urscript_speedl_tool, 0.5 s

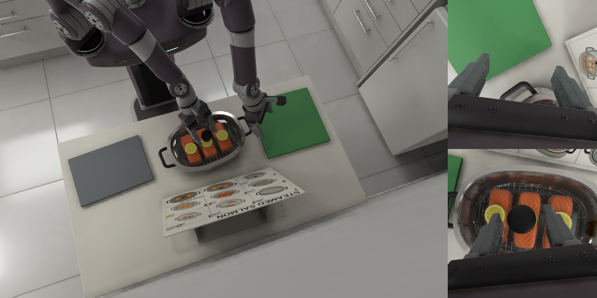R -1 1007 388, 39 82 -41, -75 2 -67, 61. L 205 989 433, 41 90 -13, -34 1 -94, 94. Base. Camera 1128, 6 95 32, 100 -6 0

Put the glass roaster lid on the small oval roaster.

speedl(in_tool([0.014, 0.000, -0.022, 0.00, 0.00, 0.00]), a=5) # right
rq_move(89) # right
speedl(in_tool([0.000, 0.000, 0.000, 0.00, 0.00, 0.00]), a=5) # left
rq_move(0) # left
set_base([0.000, 0.000, 0.000])
